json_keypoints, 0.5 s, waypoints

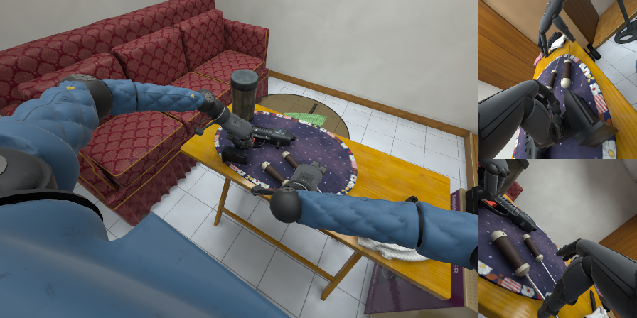R 510 62 815, 37 -13 -92, 93 3 37, 96, tips 17 -13 122, 29 106 123, 6 107 125, -18 107 121. L 566 316 790, 22 -4 -97, -25 96 -10, 0, tips 18 -36 107, 24 -52 108, 6 -44 71, -13 -40 63. Camera 129 45 1335, 53 35 -77, 55 -83 0
{"right": {"points": [466.0, 77.2, 925.3, 456.0, 60.0, 793.6, 563.9, 63.4, 835.9], "thumb": [16.8, -12.8, 121.9], "index": [29.1, 106.0, 123.5], "middle": [5.6, 107.0, 124.6], "ring": [-18.0, 106.8, 121.1]}, "left": {"points": [539.3, 321.3, 906.7, 563.5, 326.0, 788.8, 568.4, 306.7, 790.8], "thumb": [17.6, -36.1, 107.2], "index": [24.4, -52.4, 108.0], "middle": [5.6, -43.9, 70.9], "ring": [-13.2, -40.0, 63.4]}}

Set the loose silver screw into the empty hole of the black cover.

{"right": {"points": [466.1, 77.0, 925.3, 456.0, 59.9, 793.5, 564.0, 63.3, 835.9], "thumb": [16.8, -12.7, 121.9], "index": [29.1, 105.9, 123.5]}, "left": {"points": [538.3, 321.6, 908.2, 562.5, 326.2, 790.4, 567.4, 306.9, 792.3], "thumb": [18.0, -38.5, 106.3], "index": [24.4, -51.0, 107.2], "middle": [5.6, -43.9, 69.7], "ring": [-13.2, -40.8, 61.2]}}
